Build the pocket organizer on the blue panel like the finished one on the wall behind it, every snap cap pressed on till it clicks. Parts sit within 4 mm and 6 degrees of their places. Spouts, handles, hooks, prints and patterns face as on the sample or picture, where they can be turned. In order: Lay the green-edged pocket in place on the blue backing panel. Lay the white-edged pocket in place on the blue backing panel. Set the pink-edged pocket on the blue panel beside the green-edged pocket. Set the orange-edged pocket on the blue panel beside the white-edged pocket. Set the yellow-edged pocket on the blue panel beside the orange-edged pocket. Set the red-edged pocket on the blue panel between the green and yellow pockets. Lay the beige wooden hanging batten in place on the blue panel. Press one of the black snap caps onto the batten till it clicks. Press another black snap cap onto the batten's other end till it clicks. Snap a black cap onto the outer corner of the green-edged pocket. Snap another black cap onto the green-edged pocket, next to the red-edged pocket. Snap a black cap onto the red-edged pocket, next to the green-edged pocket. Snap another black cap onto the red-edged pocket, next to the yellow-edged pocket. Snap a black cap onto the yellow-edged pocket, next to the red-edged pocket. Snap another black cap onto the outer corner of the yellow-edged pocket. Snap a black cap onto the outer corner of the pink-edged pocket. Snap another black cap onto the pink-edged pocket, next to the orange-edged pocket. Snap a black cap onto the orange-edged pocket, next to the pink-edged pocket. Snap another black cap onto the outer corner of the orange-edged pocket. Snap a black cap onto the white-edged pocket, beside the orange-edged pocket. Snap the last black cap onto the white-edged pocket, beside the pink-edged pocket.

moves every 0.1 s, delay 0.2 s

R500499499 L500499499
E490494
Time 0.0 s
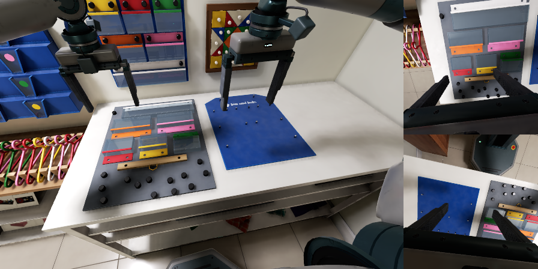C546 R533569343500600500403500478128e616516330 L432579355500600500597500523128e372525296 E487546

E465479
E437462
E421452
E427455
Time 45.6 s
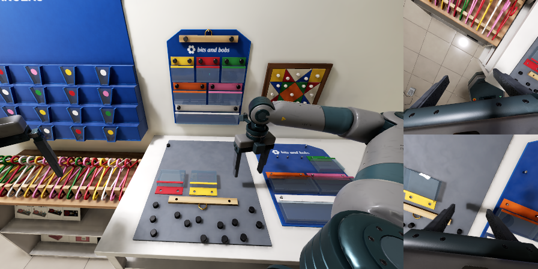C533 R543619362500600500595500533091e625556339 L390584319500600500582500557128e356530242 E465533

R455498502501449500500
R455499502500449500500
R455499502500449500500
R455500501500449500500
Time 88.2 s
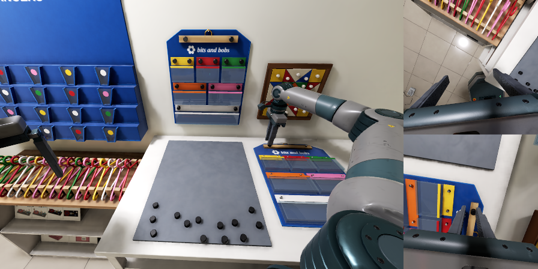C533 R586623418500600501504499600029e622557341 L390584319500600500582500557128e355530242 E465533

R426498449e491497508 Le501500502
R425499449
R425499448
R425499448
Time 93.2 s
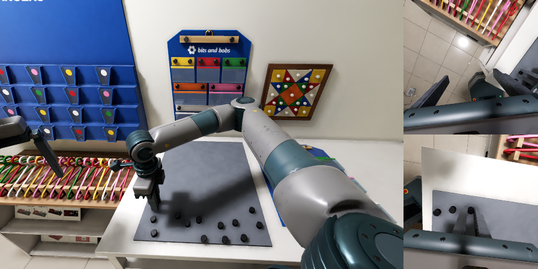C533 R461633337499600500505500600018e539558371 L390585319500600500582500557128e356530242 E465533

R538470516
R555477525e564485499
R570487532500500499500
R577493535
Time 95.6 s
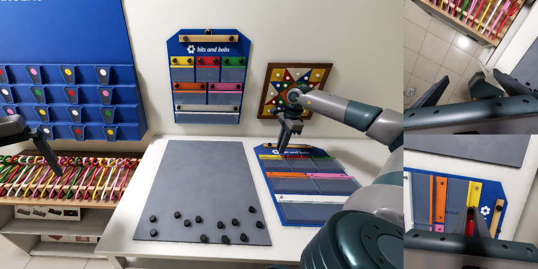C533 R601621402499600499504501600018e636557324 L390584319500600500582500557128e355530242 E465533

R575499535
R568500532
R557501527e475498530
R545502523e474496530 Le501499502
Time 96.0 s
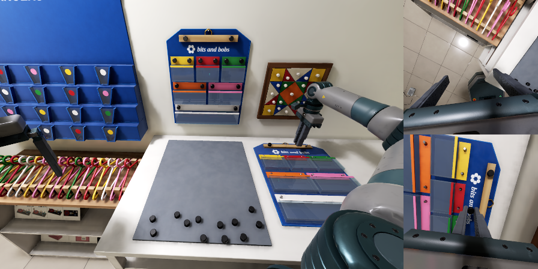C533 R628620414498600499504501600018e632557330 L390584319500600500582500557128e355530242 E465533

R529503516
R517504511
R508502506
hold
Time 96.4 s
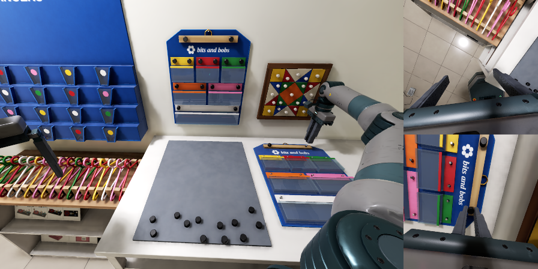C533 R643623421499600500505500600018e625556338 L389584319500600500582500557128e355530241 E465533

hold
hold
hold
hold
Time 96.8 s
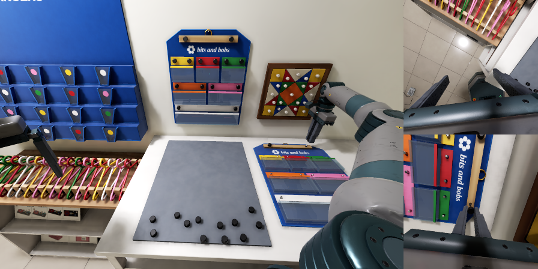C533 R644623422500600500504500600018e624556339 L390584319500600500582500557128e355530241 E465533

hold
R497498499
hold
hold
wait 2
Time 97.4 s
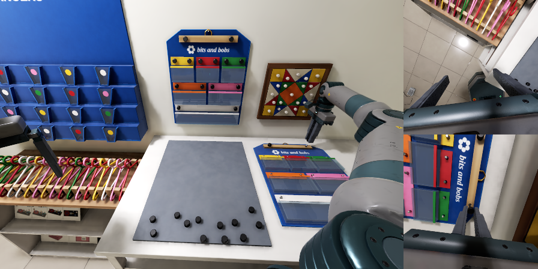C533 R643623422500600500504500600018e624556339 L390584319500600500582500557128e355530241 E465533

R499502498
R498506497
R498511496
R498513496
R499513497
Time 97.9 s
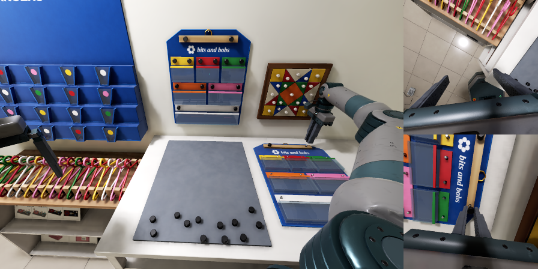C533 R643625422500600500504500600018e625557338 L390584319500600500582500557128e355530241 E465533

R499512498
R499510498
R499508498
R500505498
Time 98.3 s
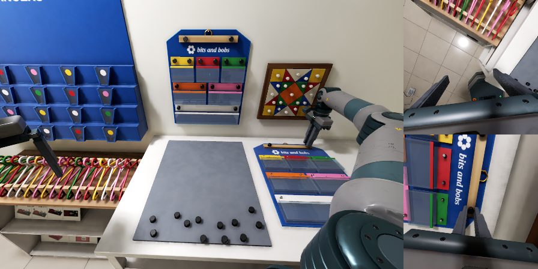C533 R643630422500600500504500600018e625558338 L390584319500600500582500557128e355530242 E465533

hold
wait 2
R500503499
R500507499
R500511499
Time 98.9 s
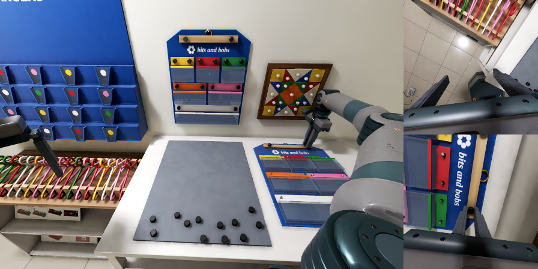C533 R643631422500600500504500600018e625558338 L390584319500600500582500557128e355530242 E465533

R500514499
R500514499
hold
R500508499499499500500
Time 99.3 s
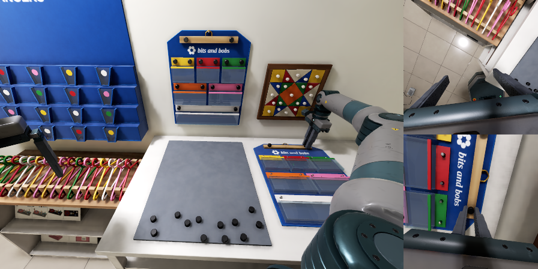C533 R643632423500600501505499600018e625559340 L390584319500600500582500557128e356530243 E465533

R500502499
R500498499
R500495499
hold
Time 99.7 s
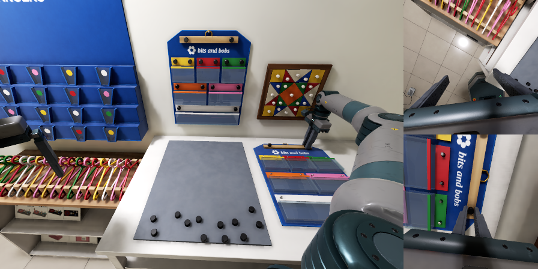C533 R643632422500600500504500600018e625558339 L390584319500600500582500557128e356530242 E465533

hold
hold
R500495499501500500511
hold
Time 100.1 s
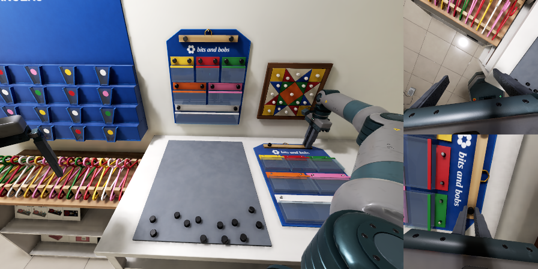C533 R642632421500600500504500600018e625558338 L390584319500600500582500557128e355530241 E465533

R500497498500500500500
hold
R499499499
R500494499
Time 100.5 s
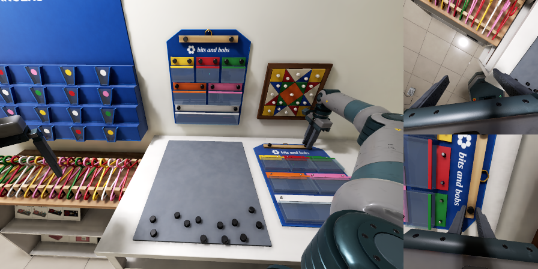C533 R643631422500600501504499600029e625558338 L390584319500600500582500557128e355530242 E465533

R500488498
R500478498
R500471498
R499468498
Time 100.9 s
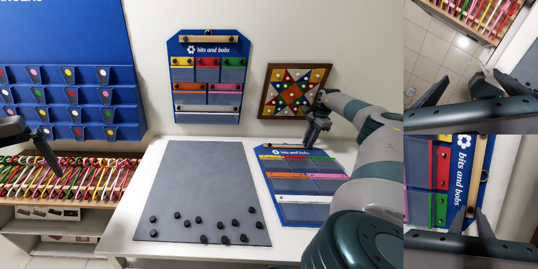C533 R643629422500600500504500600029e625558338 L390584319500600500582500557128e355530241 E465533

R499470498
R500476499
R500483499
hold
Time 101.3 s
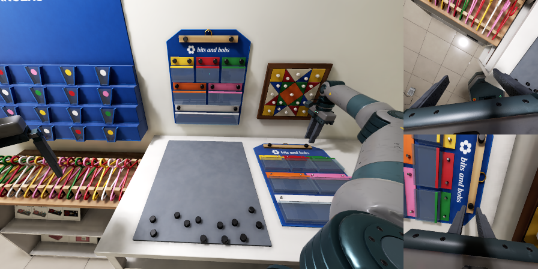C533 R643620422500600500504500600029e625556338 L390584319500600500582500557128e355530242 E465533

hold
hold
hold
hold
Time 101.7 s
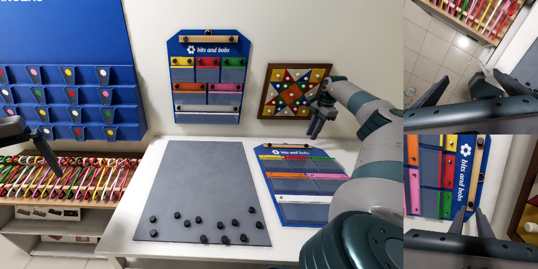C533 R643617422500600500504500600029e625555338 L390584319500600500582500557128e355530242 E465533

hold
R500498498
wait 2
B496500500
B485498500
B470496501
B457495501
B448494501
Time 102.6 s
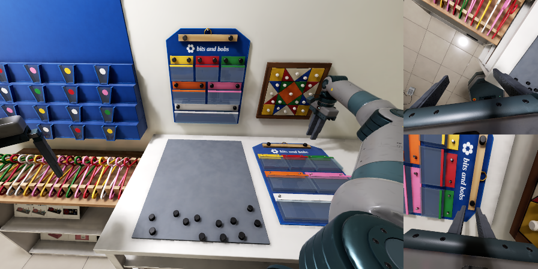C533 R644617421500600500504500600029e627555336 L390585318500600499582500557128e357529240 E465533

B445494501
B448494501
B456495501
R497500501 B467496501
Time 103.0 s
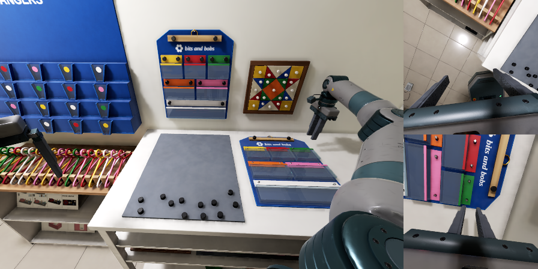C533 R643617422499600501504499600029e624556339 L389584319500600500582500557128e355530242 E465533

B482498500
hold
hold
hold
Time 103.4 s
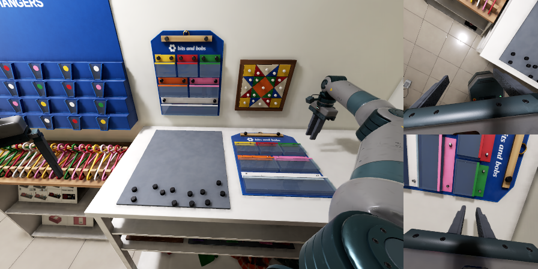C533 R642617422499600501504499600029e624556340 L389584319500600500582500557128e354530243 E465533

hold
hold
hold
hold
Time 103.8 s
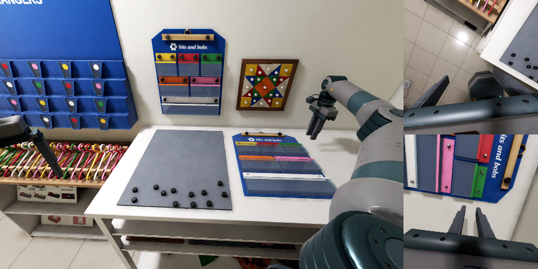C533 R643617421500600500504500600029e625555338 L390584319500600500582500557128e355530241 E465533

hold
hold
hold
hold
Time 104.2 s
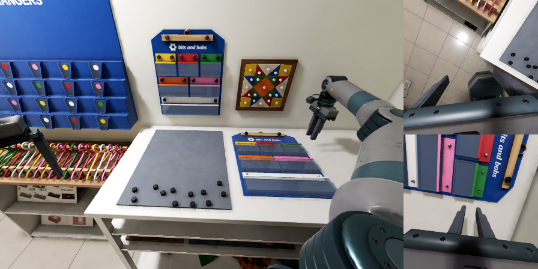C533 R643617421500600500504500600029e625555338 L390584319500600500582500557128e355530241 E465533

R493498496
R484498493
R467498488500501500500
R452498482500503500500
R435499477500508500500
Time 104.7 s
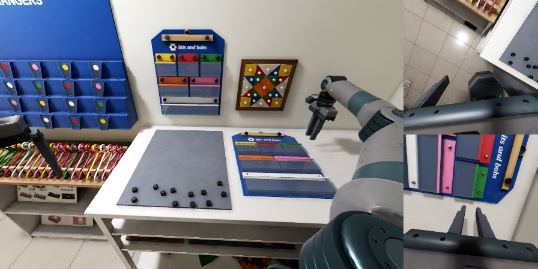C533 R640617420500600500504500600029e628556335 L390584319500600500582500557128e355530241 E465533

R423499472500513501503
R415499470500517501500
R413499468500520501500
R411498468499521501500
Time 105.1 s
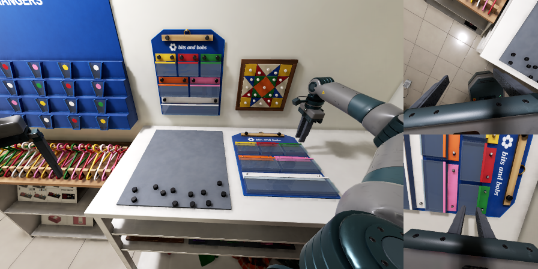C533 R619617414501600501514499599032e633557329 L389584319500600500582500557128e355530242 E465533

R411499468499522502500
R411499469499522502500
R412499469500522502500
R412499469500522501500
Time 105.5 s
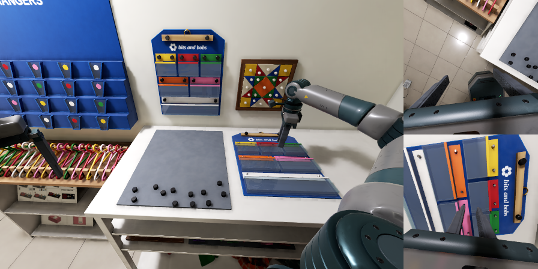C533 R590617404501600501537499593032e631557331 L390584319500600500582500557128e355530242 E465533

R411498468500522501500e471496531 Le501500502
R411498469499522501500
R412498469499522501500
R412498469499521501500
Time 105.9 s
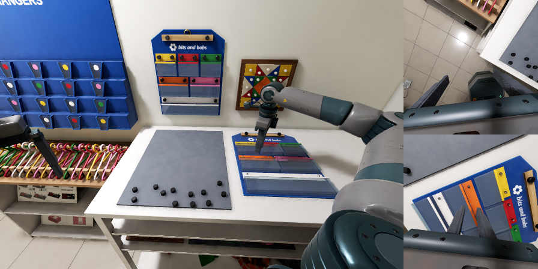C533 R561617395501600501559499581032e623556340 L390584319500600500582500557128e356530242 E465533

R412499469500521501500
R412499468500521501500e442495540
R412499468500522501500e436494539
R413499469500522501500e430494537
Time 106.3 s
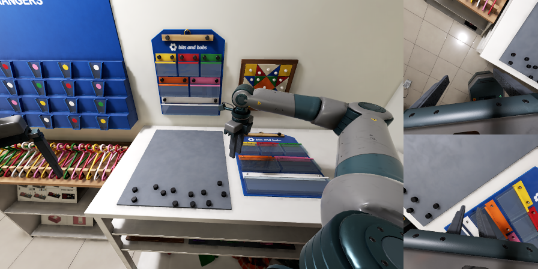C533 R532617385501600501577499564032e607555353 L390584319500600500582500557128e356529242 E465533

R413498469500522501500e425495534
R413499469500522501500e420496530
R413499469500522501500e417496525
R413499469500522501500
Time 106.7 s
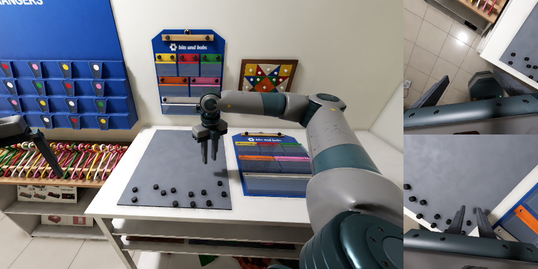C533 R503617376500600501590499543032e583553365 L390584319500600500582500557128e356529242 E465533

R413498469500522501500
R414498469500522500500
R415500469500521500500
R419504470500518501500
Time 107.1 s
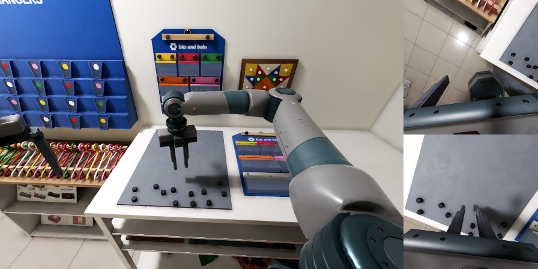C533 R474616366500600500598500519032e554551371 L390584319500600500582500557128e356529242 E465533

R426509473500515501500
R441517478e439508491
R457523484500505501500
R474523491
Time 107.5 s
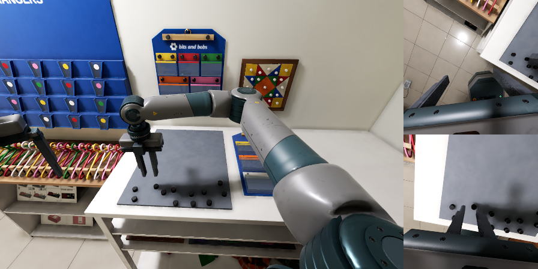C533 R447618357501600500600499498032e528552370 L390584319500600500582500557128e356529242 E465533

R487518495
R496511498
hold
hold
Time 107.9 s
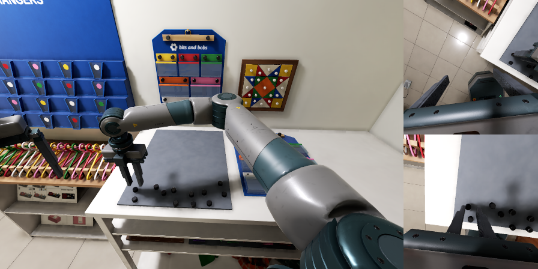C533 R438626354501600500600499495032e522556368 L390584319500600500582500557128e356529242 E465533

hold
hold
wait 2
R502499500
hold
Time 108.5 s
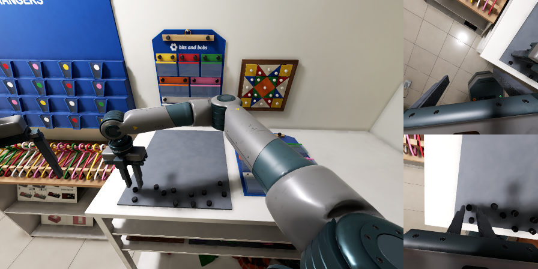C533 R438627354500600500600500496032e522556368 L390584319500600500582500557128e356529242 E465533

hold
hold
R499503499
R498506499
R497512499
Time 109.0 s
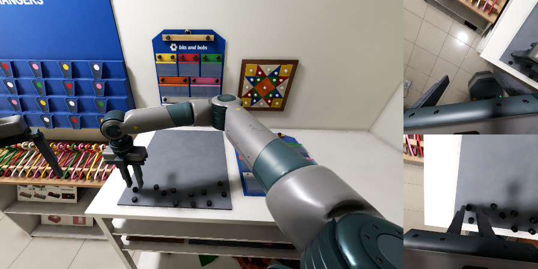C533 R438627354500600500600500496032e522556368 L390584319500600500582500557128e356529242 E465533

R497515499
R498515499
R499511499
hold
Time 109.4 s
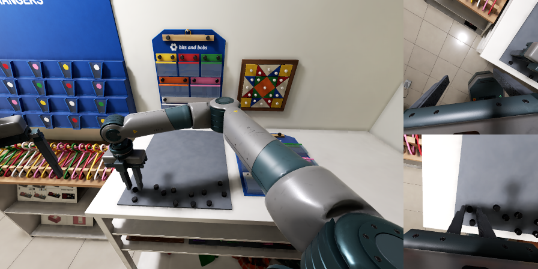C533 R437632354500600500600500496032e521559368 L390584319500600500582500557128e356529242 E465533

hold
hold
R501499499501500500468
hold
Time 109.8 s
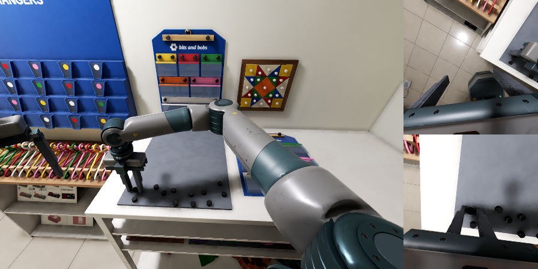C533 R437633354500600500600500496032e521560368 L390584319500600500582500557128e356529242 E465533

hold
hold
hold
hold
R500492499
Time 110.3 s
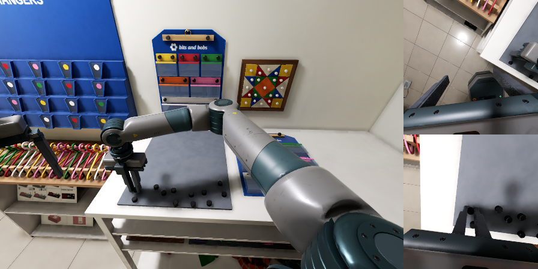C533 R437633354500600501600500496018e520560368 L390584319500600500582500557128e356529242 E465533

R502485500
R511476503
R524471508
R544474516
R563481523
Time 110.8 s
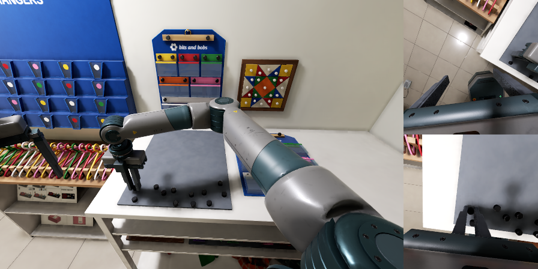C533 R439628355500600501600500496018e524556369 L390584319500600500582500557128e356529242 E465533

R576489528
R583494530e582497504
R585498530
R585499530
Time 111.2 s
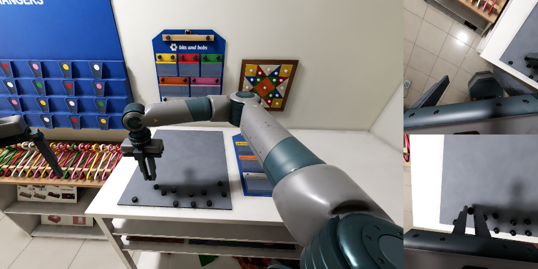C533 R459622362499600501600501496018e547554371 L390584319500600500582500557128e356529241 E465533

R585499530
R585499531
R586499531e576501478
R586499531e573502474
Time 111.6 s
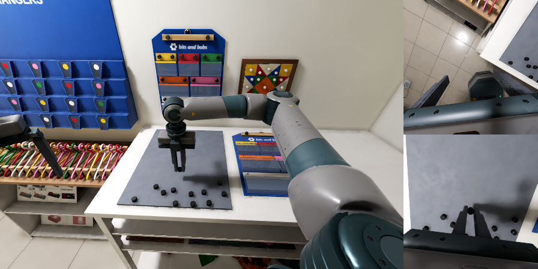C533 R487622372499600501600501496018e576554368 L390584319500600500582500557128e356529241 E465533

R585498531e570501470
R585499531e564503468
R585499530e557502467
R585499530
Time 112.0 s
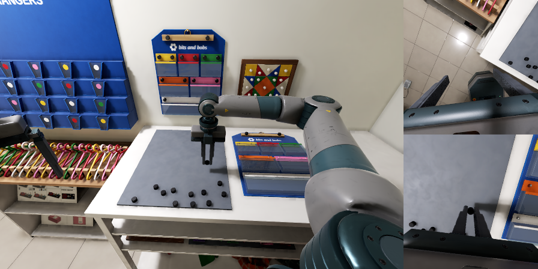C533 R515622383499600500600501496018e600555358 L390584319500600500582500557128e356529242 E465533

R585498530
R584498530
R584498531
R585499531
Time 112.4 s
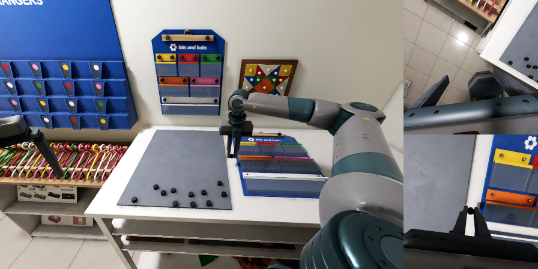C533 R543622393499600500600501496018e617556346 L390584319500600500582500557128e356529242 E465533

R585499530
R585499530
R585498530
R585498530
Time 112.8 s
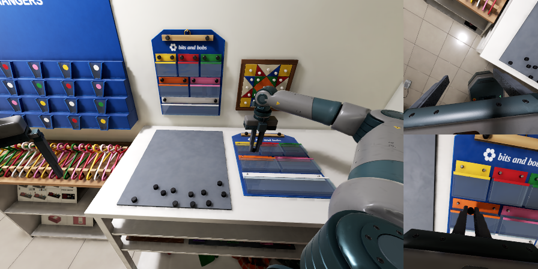C533 R572622404499600500600501496018e627557337 L390584319500600500582500557128e356530242 E465533

R585498531
R583498531
R579499529
R573500526
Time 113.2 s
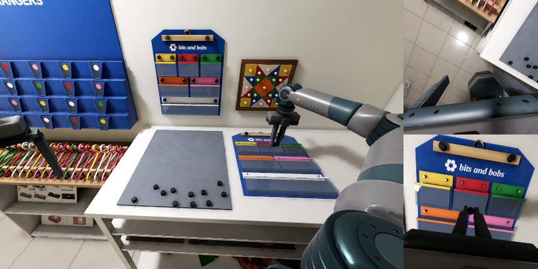C533 R600622414499600500600501496018e629557334 L390584319500600500582500557128e355530242 E465533

R561501523
R549502519
R533503514e483498518 Le501501502
R520504510
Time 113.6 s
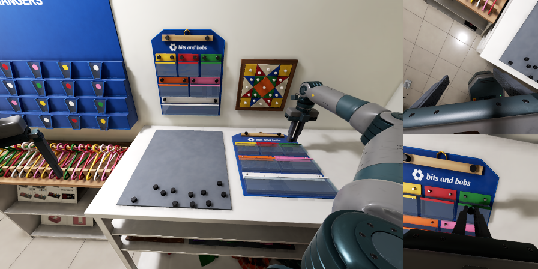C533 R624623423499600500600501495018e625557338 L390584319500600500582500557128e355530241 E465533

R509502506
hold
hold
R499499499500501500500
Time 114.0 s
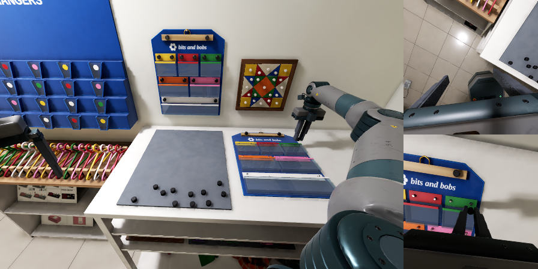C533 R631624426500600500600500496018e622557341 L390584319500600500582500557128e355529241 E465533

hold
hold
hold
hold
hold
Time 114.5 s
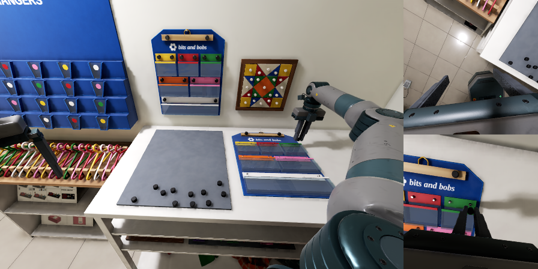C533 R631624426500600500600500495018e622557341 L390584319500600500582500557128e355529241 E465533

R498497498
hold
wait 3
R500503500
R500507502
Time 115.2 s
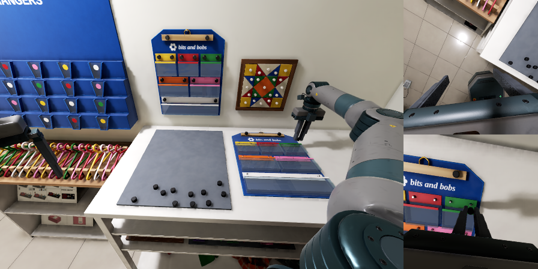C533 R631624426500600500600500495018e622557341 L390584319500600500582500557128e355529241 E465533

R500512503
R500514503
R500514502
R500512501
